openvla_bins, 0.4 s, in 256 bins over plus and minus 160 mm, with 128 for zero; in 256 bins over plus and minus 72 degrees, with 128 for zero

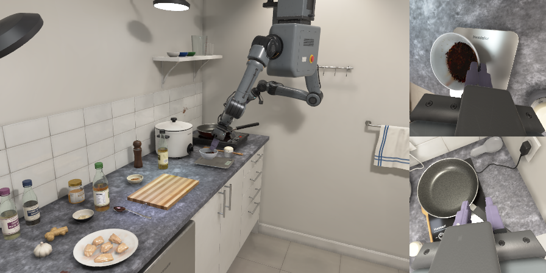R 283 -239 2355, -58 56 59, 58 -22 78, 30. L 49 75 1988, -42 91 0, 39 18 91, 5. Base. Camera 708, 1 -96 -28

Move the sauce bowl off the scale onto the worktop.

128 128 128 128 128 128 81 107 140 83 128 128 128 1 128 128 128
